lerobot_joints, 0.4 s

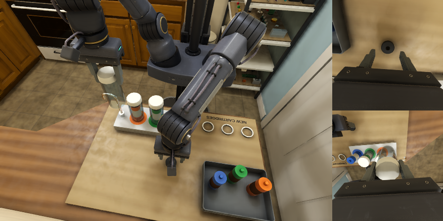R joints 10 22 27 76 -29 90 -164, 486 -236 316, 0 0 -100, 3 -100 0, 57. L joints -24 69 -4 53 -16 67 31, 598 -25 67, 0 0 -100, 2 -100 0, 64. Torso joints 524. Base. Camera 814 -12 660, -58 -9 -81, -17 98 1
{"right_j1.pos": 10.1, "right_j2.pos": 22.1, "right_j3.pos": 27.3, "right_j4.pos": 76.2, "right_j5.pos": -29.2, "right_j6.pos": 89.8, "right_j7.pos": -163.9, "right_grip.pos": 51, "left_j1.pos": -24.5, "left_j2.pos": 69.0, "left_j3.pos": -4.1, "left_j4.pos": 52.6, "left_j5.pos": -16.0, "left_j6.pos": 67.2, "left_j7.pos": 31.1, "left_grip.pos": 58, "t1.pos": 523.6, "forward.pos": 0.0, "left.pos": 0.0, "turn_left.pos": 0.0}

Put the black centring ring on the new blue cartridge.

{"right_j1.pos": 10.0, "right_j2.pos": 22.2, "right_j3.pos": 27.3, "right_j4.pos": 76.1, "right_j5.pos": -29.2, "right_j6.pos": 89.9, "right_j7.pos": -163.9, "right_grip.pos": 42, "left_j1.pos": -24.2, "left_j2.pos": 70.2, "left_j3.pos": -4.2, "left_j4.pos": 52.8, "left_j5.pos": -16.1, "left_j6.pos": 65.7, "left_j7.pos": 31.2, "left_grip.pos": 58, "t1.pos": 523.5, "forward.pos": 0.0, "left.pos": 0.0, "turn_left.pos": 0.0}
